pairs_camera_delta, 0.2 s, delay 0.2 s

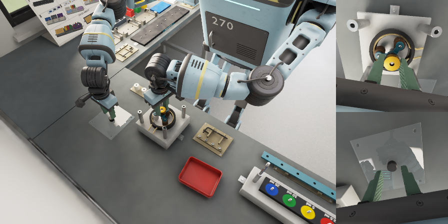R -246 5 915, 3 60 80, -79 -48 39, 36. L -23 -9 837, 3 60 80, -73 56 -39, 29. Base. Camera 781, -3 -60 -80

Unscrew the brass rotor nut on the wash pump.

R: position x=+0 y=+0 z=+0 | L: position x=+0 y=+0 z=+0 rotation rx=+0.0 ry=-0.5 rz=-0.7 grip=+15 | base forward=+0 left=+0 turn_left=+0.0
